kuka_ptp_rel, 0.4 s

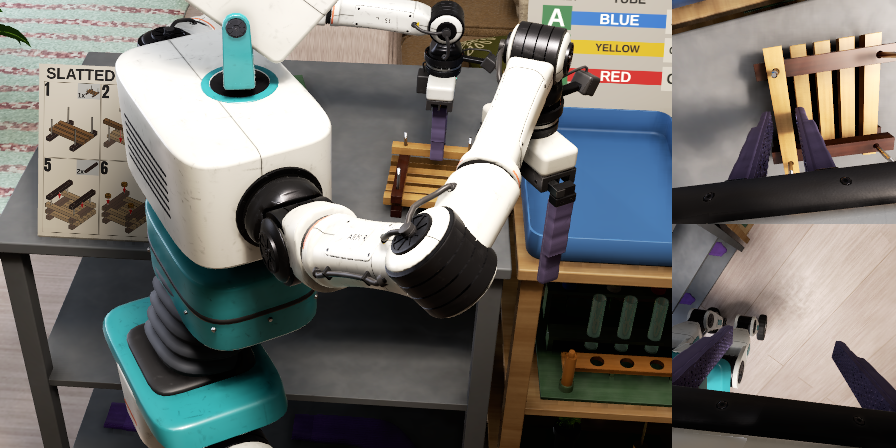R joints 0 118 35 118 -48 103 -138, 294 -329 1186, 0 0 -100, 0 -100 0, 128. L joints 83 39 -90 70 -93 84 -4, 566 282 883, 0 0 -100, -58 -81 0, 30. Torso joints 384. Base. Camera -392 -1202 2033, 36 71 -60, 89 -45 0

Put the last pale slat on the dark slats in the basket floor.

L: PTP_REL {A1 4.84, A2 4.05, A3 1.82, A4 4.99, A5 1.97, A6 5.89, A7 0.72}
